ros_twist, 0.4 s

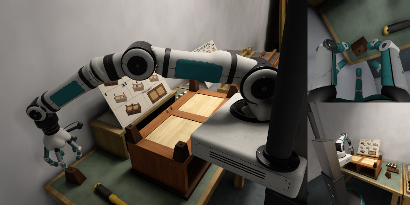R 654 401 875, 3 -12 -99, -31 94 -12, 75, tips 0 -46 146, 43 -14 146, 26 37 146, -26 37 146, -43 -14 147. Base. Camera -135 651 1457, 62 -63 -46, -75 -66 -11

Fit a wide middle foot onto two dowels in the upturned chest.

twist: {linear: {x: 0.002, y: 0.004, z: -0.067}, angular: {x: -0.01, y: 0.00, z: 0.02}}
gripper: {position: 0.075}
thumb: {thumb_x: 0.000, thumb_y: 0.000, thumb_z: 0.000}
index: {index_x: 0.000, index_y: 0.000, index_z: 0.000}
middle: {middle_x: 0.000, middle_y: 0.000, middle_z: 0.000}
ring: {ring_x: 0.000, ring_y: 0.000, ring_z: 0.000}
little: {little_x: 0.000, little_y: 0.000, little_z: 0.000}
cmd_vel: {linear: {x: 0.000, y: 0.000}, angular: {z: 0.000}}
